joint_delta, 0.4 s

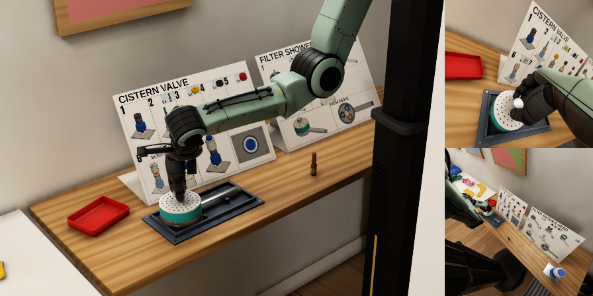R joints -92 20 69 -35 -101 107, 184 493 94, 0 0 -100, 95 -32 0, 23, tips 20 35 149, 31 78 151, 8 76 150, -13 52 67. Torso joints 841. Base. Camera -1078 978 908, 80 -38 -46, -45 -89 -4

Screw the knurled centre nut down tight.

R512385660496684175507t501496500i500504500m500504499r500500500 B500500500
